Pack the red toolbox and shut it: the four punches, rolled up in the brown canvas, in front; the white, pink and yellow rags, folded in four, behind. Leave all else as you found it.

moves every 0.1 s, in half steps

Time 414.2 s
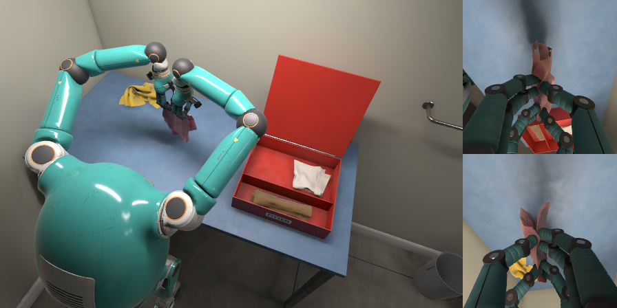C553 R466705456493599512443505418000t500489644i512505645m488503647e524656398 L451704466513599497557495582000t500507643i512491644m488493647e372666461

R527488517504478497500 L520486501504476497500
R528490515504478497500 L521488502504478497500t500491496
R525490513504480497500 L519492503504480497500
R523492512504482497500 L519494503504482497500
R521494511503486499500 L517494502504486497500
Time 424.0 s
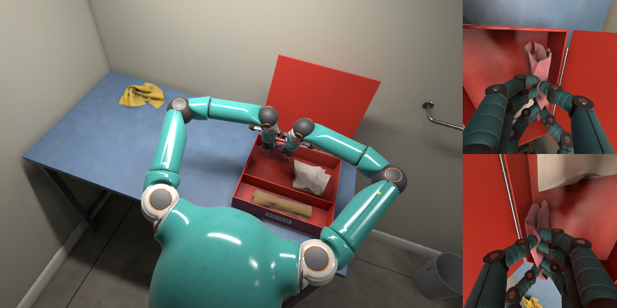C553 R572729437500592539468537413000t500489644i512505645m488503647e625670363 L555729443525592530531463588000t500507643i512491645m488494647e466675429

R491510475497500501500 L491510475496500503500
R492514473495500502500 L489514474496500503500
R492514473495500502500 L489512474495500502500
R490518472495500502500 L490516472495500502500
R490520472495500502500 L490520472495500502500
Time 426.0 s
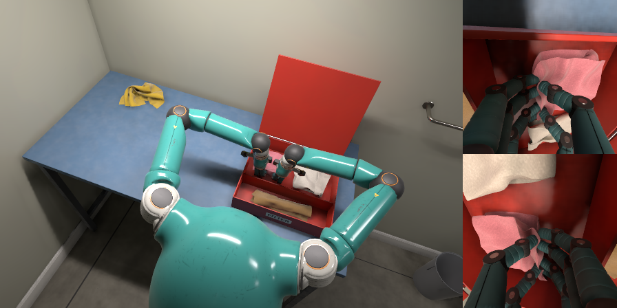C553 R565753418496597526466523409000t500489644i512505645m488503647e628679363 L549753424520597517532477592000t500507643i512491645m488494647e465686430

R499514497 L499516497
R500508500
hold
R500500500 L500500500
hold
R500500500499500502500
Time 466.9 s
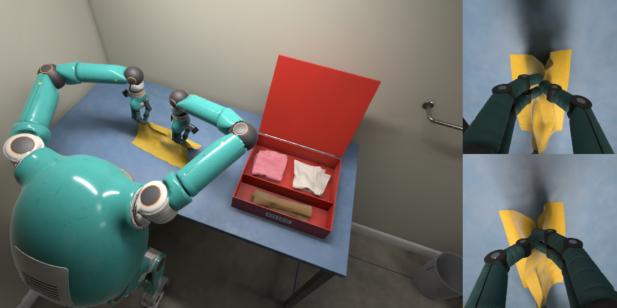C553 R463738446498600497447497415000t500491644i512496644m488499646e518669398 L417737475499600497552503585000t500508646i512496647m488497647e343681471

R501476498 L502478501499504502500
R501468498500502500500 L504468502
R501466498498504499500 L505466503500504500500
R503462499498506499500 L508462506500506500500
R503462499500506500500 L510462510500508500500
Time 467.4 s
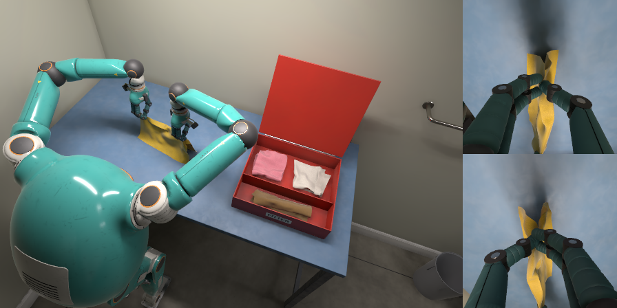C553 R463729446498600497445496417000t500491644i512496644m488499646e518666396 L418729476498600497555504583000t500508645i512496647m488497647e345678470

R504464497500508500500 L514462512502508501500
R504466497500512500500 L518466512500510500500
R505468498500516500500 L525468518500516500500
R506472497501518498500 L531474523503520499500
R509476496504522497500 L539476530504524497500
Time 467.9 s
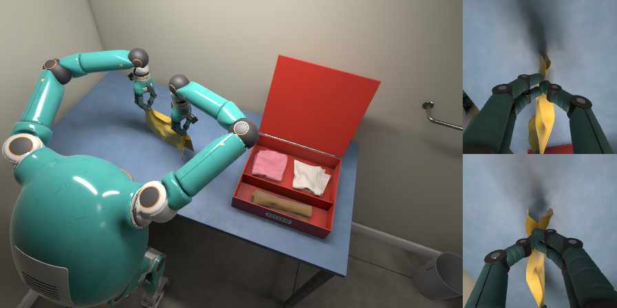C553 R464720445498600498435497424000t500491644i512496644m488499646e518662394 L423720480498600498566503575000t500508645i512496647m488497647e352674469

R509480496504528497500 L546478533504528497500
R508484498505530496500 L550484534505528496500
R509490500503528495500e496482491 L551490532505528496500
R510496503503526495500 L548496530506526494500
R510498503506522494500 L543500525506522494500
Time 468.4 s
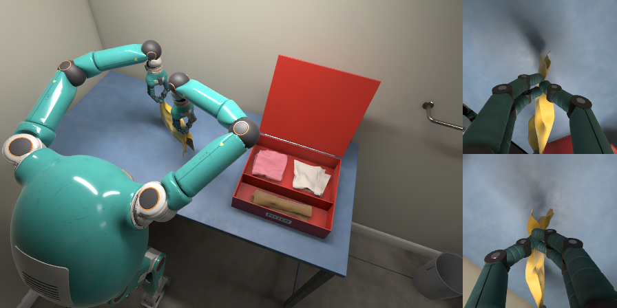C553 R467716445502600501418502443000t500491644i512496644m488499646e518658391 L436717489501600501583499556000t500508645i512496647m488497647e366674467

R508502502506520492500 L541500522505520491500
R506506501504518493500 L538506518505518491500
R505506503504514493500 L532508517505514491500
R505504503503512495500 L526506514504512493500
R504502502 L515502506
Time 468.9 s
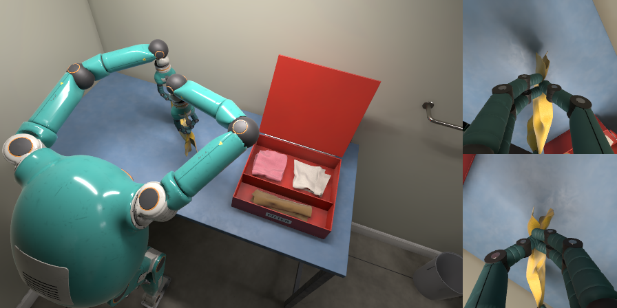C553 R469717446509600504410510457000t500491644i512496644m488499646e517657391 L446718494508600504590491542000t500507645i512496647m488497647e373675466

R502500501501502498500
hold
hold
R500500500
hold
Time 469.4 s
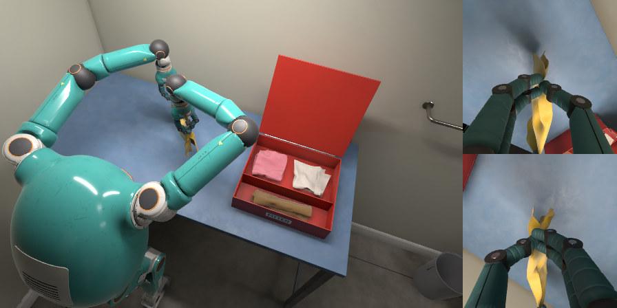C553 R469717446509599504410510458000t500491644i512496644m488499646e517657391 L447718494509600504590490542000t500507645i512496647m488497647e373675466

hold
hold
hold
hold
hold
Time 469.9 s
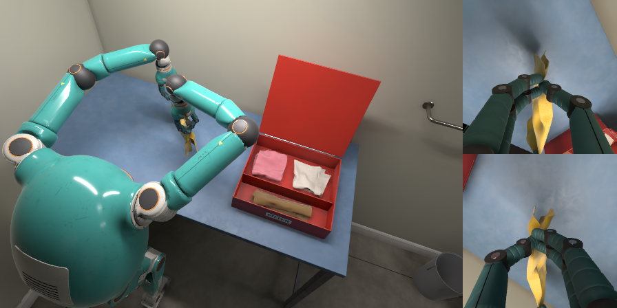C553 R469717446509599504410510457000t500491644i512496644m488499646e517657391 L447718494509600504590490542000t500507645i512496647m488497647e373675466

hold
hold
hold
hold
hold
R507500499 L506500501501500498500
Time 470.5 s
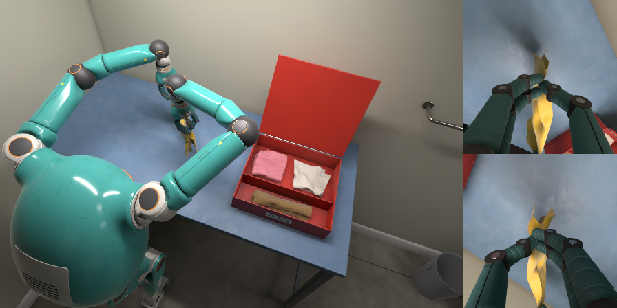C553 R469717446509599504410510457000t500491644i512496644m488499646e517657391 L447718494509600504590490542000t500507645i512496647m488497647e373675466

R513500500 L511500501
R518502500 L515500501
R518502500 L520500501
R521502500 L522500501
R523502499 L523502499501500498500
